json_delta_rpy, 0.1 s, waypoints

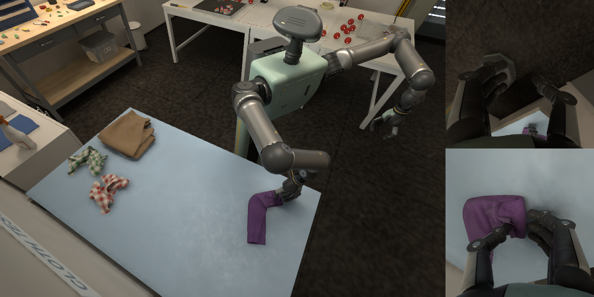R 399 -183 831, -9 -28 -95, 31 90 -30, 28, tips 0 -23 145, 23 22 147, 0 22 147, -23 22 146. L 406 421 994, 0 0 -100, 97 -23 0, 43, tips 0 31 145, 23 -30 146, 0 -30 147, -23 -30 147. Base. Camera 649 -659 1824, -53 29 -80, 48 88 0

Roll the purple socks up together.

{"right": {"position": {"x": 0.0, "y": 0.1, "z": -0.4}, "rotation": {"roll": 0.4, "pitch": -0.2, "yaw": 0.1}, "thumb": {"thumb_x": 0.0, "thumb_y": -0.4, "thumb_z": 0.7}, "index": {"index_x": 0.0, "index_y": 0.0, "index_z": 0.2}, "middle": {"middle_x": 0.0, "middle_y": 0.2, "middle_z": 0.2}, "ring": {"ring_x": 0.0, "ring_y": -0.3, "ring_z": 0.1}}, "left": {"position": {"x": 0.1, "y": 0.3, "z": -0.2}, "grip": 0.35, "thumb": {"thumb_x": 0.0, "thumb_y": 1.1, "thumb_z": -0.6}, "index": {"index_x": 0.0, "index_y": -0.1, "index_z": -0.1}, "middle": {"middle_x": 0.0, "middle_y": 0.3, "middle_z": -0.7}, "ring": {"ring_x": 0.0, "ring_y": 0.4, "ring_z": -0.5}}, "base": {"forward": -0.1, "left": 0.0, "turn_left": 0.0}}
